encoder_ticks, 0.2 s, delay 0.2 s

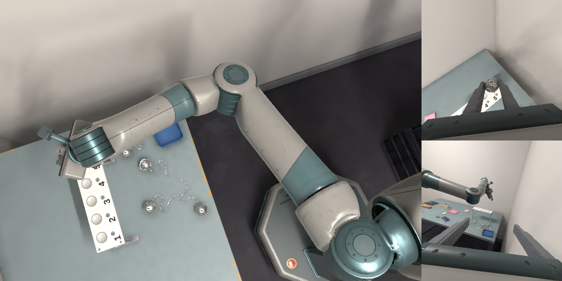R joints 61 21 -29 76 -68 85 -53, 686 -30 524, -14 95 -27, 99 14 -1, 128. L joints 76 3 77 99 -55 -82 -43, 555 735 372, 32 45 -84, 82 -58 0, 39. Torso joints 885. Camera 232 466 1349, 20 -9 -98, -42 -91 0
2746,2291,1715,2911,1275,3016,1444,128,2914,2080,2919,3180,1421,1120,1562,39,885

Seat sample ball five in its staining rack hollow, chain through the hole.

2746,2291,1715,2911,1275,3016,1444,128,2913,2077,2917,3168,1418,1127,1575,33,885
